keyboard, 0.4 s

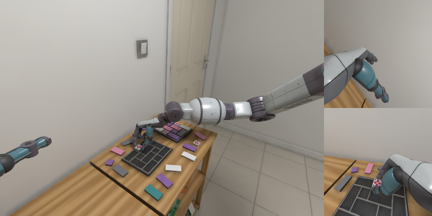R -109 561 660, -31 83 -46, -83 0 56, 15, tips 22 32 153, 23 80 155, 9 54 85. L -299 213 239, -5 9 99, 100 -8 6, 119, tips 21 13 152, 30 -130 154, 6 -130 154. Camera 596, 1 46 89, 100 -2 0

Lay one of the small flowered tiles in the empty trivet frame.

R> f5 x14
